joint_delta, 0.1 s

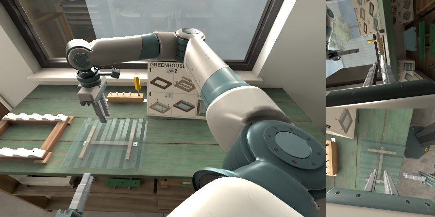R joints 91 40 -87 110 92 -93 27, 568 -188 197, 0 0 -100, -68 74 0, 24. L joints -4 27 -41 117 -163 6 -91, 481 -19 38, 68 -73 0, 0 0 -100, 22. Torso joints 715. Base. Head -45 44. Camera 110 -61 644, 51 -51 -70, -71 -71 0

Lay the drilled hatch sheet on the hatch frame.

R500497499498500499500500 L501502499499502498501500 B487488500
